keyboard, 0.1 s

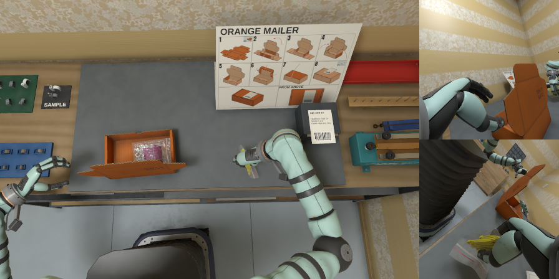R 109 945 193, 2 100 0, -100 2 -1, 4, tips 13 25 104, 18 37 104, 4 45 104. L -404 832 142, 79 58 21, -20 55 -81, 42, tips 13 -12 104, 18 -66 105, 3 -67 105. Base. Camera 1808, 0 96 28, 100 0 0

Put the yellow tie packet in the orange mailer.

R> a6 r18 s3 x2 thumb 0 -1 1
